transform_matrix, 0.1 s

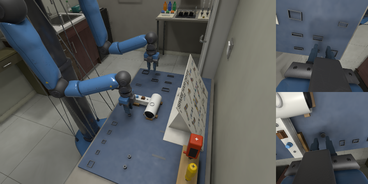R 391 -82 906, 0 0 -100, -2 -100 0, 26. L 423 274 954, 0 0 -100, -100 3 0, 30. Base. Camera 691 -586 1566, -31 67 -68, 93 35 -8
right matrix: 1.000 -0.018 -0.004 0.391 -0.018 -1.000 0.004 -0.082 -0.004 -0.004 -1.000 0.906; gripper: 0.026
left matrix: -0.025 -1.000 0.003 0.423 -1.000 0.025 -0.001 0.274 0.001 -0.003 -1.000 0.954; gripper: 0.030
base: 0.000 0.000 0.000

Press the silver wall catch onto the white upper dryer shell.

right matrix: 1.000 -0.010 0.005 0.391 -0.010 -1.000 -0.003 -0.086 0.005 0.003 -1.000 0.891; gripper: 0.038
left matrix: -0.025 -1.000 0.003 0.424 -1.000 0.025 -0.001 0.275 0.001 -0.003 -1.000 0.953
